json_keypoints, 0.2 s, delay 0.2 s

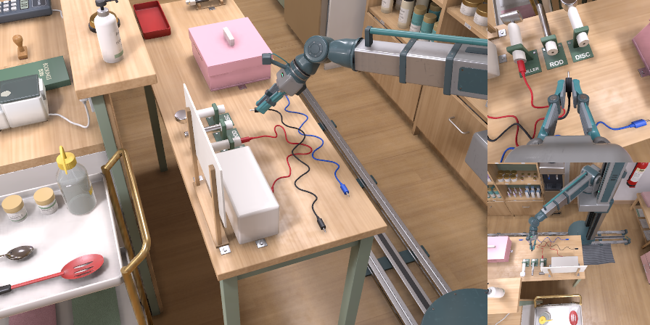R 564 567 77, 16 65 -75, 97 -23 1, 11. Camera -562 936 988, 70 -19 -69, -29 -96 -3
{"arm": {"points": [544.2, 489.1, 167.1, 548.8, 570.2, 77.3, 578.8, 562.9, 77.6]}}

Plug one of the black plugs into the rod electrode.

{"arm": {"points": [554.7, 505.1, 149.9, 544.0, 584.9, 60.3, 564.0, 585.1, 60.3]}}
